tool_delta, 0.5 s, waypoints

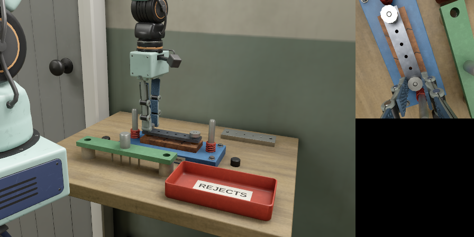R -64 273 800, 1 100 0, -43 0 -90, 26. Base. Camera 355, 1 31 95, 100 -3 0

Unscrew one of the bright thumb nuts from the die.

R497497500500500377474
